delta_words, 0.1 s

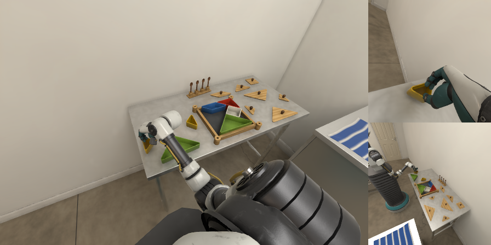R -180 603 453, -14 99 6, -91 -15 39, 16, tips 15 31 124, 24 62 125, 6 62 125, -10 40 66, -21 39 60. Base. Head -40 46. Camera 1530, 0 72 69, 100 0 0

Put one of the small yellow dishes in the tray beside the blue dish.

R right 3 down 8 near 4 ccw 1t500500500m500500500r500500500l500500500 B500500500
